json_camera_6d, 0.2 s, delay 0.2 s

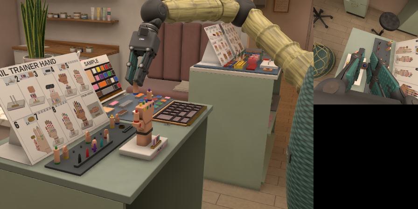R -66 -82 1039, -25 93 -26, -92 -14 37, 15. Camera 481, 2 -95 -30
{"arm": {"position": [-0.066, -0.082, 1.039], "rotation": [-0.308, -0.326, -0.894, -0.919, -0.142, 0.369], "gripper": 0.015}}

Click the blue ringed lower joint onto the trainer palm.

{"arm": {"position": [-0.067, -0.079, 1.040], "rotation": [-0.312, -0.329, -0.891, -0.918, -0.137, 0.372], "gripper": 0.000}}
